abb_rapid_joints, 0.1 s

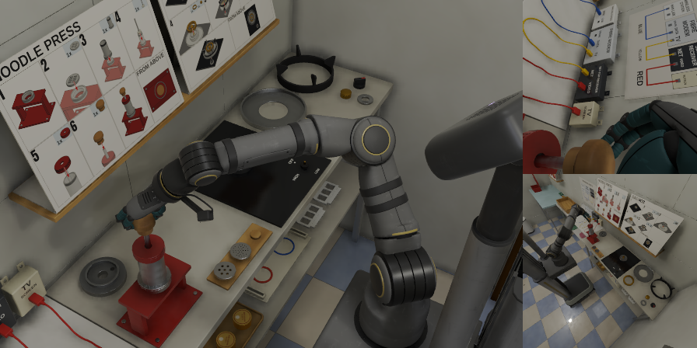R joints -133 -42 -85 95 -67 51 -3, 541 165 306, 37 -27 -89, 60 80 0, 36, tips 13 13 104, 18 62 105, 4 61 105. Torso joints 537. Base. Camera -62 747 1186, 36 -63 -69, -87 -50 0
MoveAbsJ [-133.3,-41.9,-84.8,95.0,-67.0,51.4,-2.8], vmax, fine, tool0;
g_MoveTo 35.8;
Set_thumb [13.2,12.8,104.4];
Set_index [18.2,61.8,105.2];
Set_middle [4.0,60.6,105.4];
Set_torso [537.0];
Set_base [0.0,0.0,0.0];

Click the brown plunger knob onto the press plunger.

MoveAbsJ [-133.1,-41.9,-85.4,95.9,-67.5,50.4,-2.2], vmax, fine, tool0;
g_MoveTo 20.9;
Set_thumb [15.4,45.8,94.4];
Set_index [17.3,40.0,98.3];
Set_middle [3.7,49.1,101.4];
Set_base [0.0,0.1,0.0];
